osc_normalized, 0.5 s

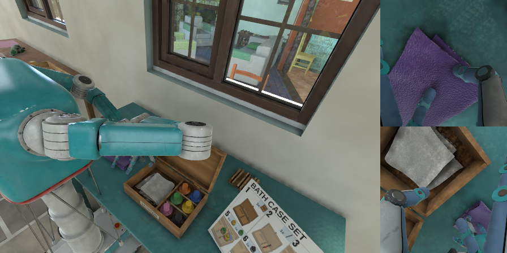R 295 -246 151, 0 1 -100, 0 100 1, 58, tips 0 -35 123, 95 0 110, 0 36 123, -95 0 110. L 326 -64 20, 1 3 -100, 4 -100 -3, 39, tips 0 26 123, 96 0 109, 0 -26 123, -92 0 112. Base. Camera -80 -699 811, 67 42 -61, 59 -80 10

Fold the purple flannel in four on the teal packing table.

[0.000, 0.000, 0.000, 0.000, 0.000, 0.000, 0.08, 0.000, 0.000, 0.000, 0.000, 0.000, 0.000, 0.000, 0.000, 0.000, 0.000, 0.000, 0.000, 0.000, -0.001, -0.019, 0.000, 0.000, 0.000, 0.37, 0.000, 0.000, 0.000, 0.000, 0.000, 0.000, 0.000, 0.000, 0.000, 0.000, 0.000, 0.000, 0.000, 0.000, 0.000]
